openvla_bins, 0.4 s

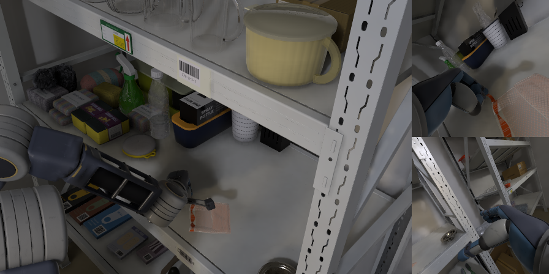R -28 366 648, 42 -38 83, 91 16 -38, 81, tips 13 -10 103, 18 89 104, 3 90 105, -11 90 102. L -43 143 1087, 21 53 83, 9 83 -55, 0, tips 18 -37 68, 15 -40 105, 5 -36 63, -8 -34 56. Camera 779, 2 -81 -59

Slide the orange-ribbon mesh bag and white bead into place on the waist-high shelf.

128 128 128 128 128 128 255 128 128 128 128 128 128 128 128 128 128 128 128 127 134 132 128 128 128 0 128 128 128 128 128 128 128 128 128 128 128 128
